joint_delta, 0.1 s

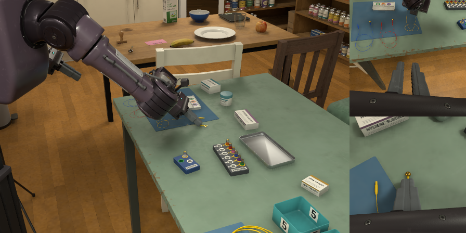R joints 16 44 -31 84 -33 -90 -43, 486 -464 15, 9 -73 -68, -99 -13 0, 0. L joints 79 48 -101 133 -27 -24 -95, 368 -57 204, 29 -71 -64, -93 -38 0, 12. Torso joints 774. Camera -760 -752 731, 84 26 -48, 28 -96 -2

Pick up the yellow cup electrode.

R471504509531585494423500 L501500501501499500501500
